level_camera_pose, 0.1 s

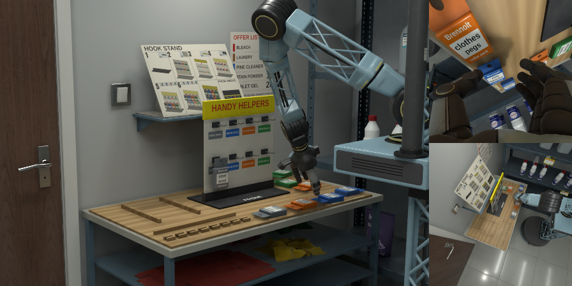R 368 567 2351, 30 85 44, -27 -37 89, 73, tips 0 -50 175, 30 47 178, 0 47 178, -30 47 178. Base. Camera 658, 0 17 98, 100 0 0
R592642838530585544473463589073t500500500i500500500m500500500r500500500 B500500500

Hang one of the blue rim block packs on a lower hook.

R599643841530590533466478591074
